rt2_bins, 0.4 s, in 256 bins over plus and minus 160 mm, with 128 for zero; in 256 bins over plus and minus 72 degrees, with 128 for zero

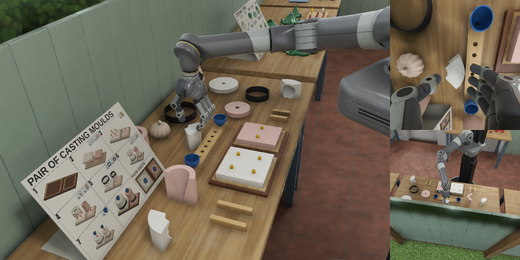R 695 230 932, 3 2 -100, -87 -49 -4, 62, tips 0 -44 176, 30 42 178, 0 41 178, -30 42 178. Base. Camera -278 832 1619, 71 -45 -54, -57 -82 -7

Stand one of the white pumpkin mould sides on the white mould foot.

0 128 128 119 127 128 127 151 128 128 128 128 128 128 128 128 128 128 128 128 128 128 128
